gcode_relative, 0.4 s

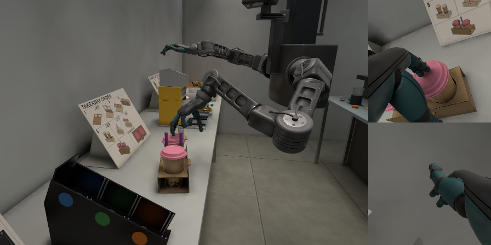R 599 -272 1174, 71 -3 -71, 70 -3 71, 0, tips 54 105 72, 21 103 125, 0 88 123, -14 103 122. L 502 240 922, -1 0 -100, -96 -29 1, 96, tips 15 12 123, 24 -106 124, 6 -106 125, -10 -40 66. Camera 515 1173 1246, 0 -96 -30, -100 0 0

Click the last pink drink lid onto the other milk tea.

T2 G91 G1 X-0.2 Y0.0 Z-4.5
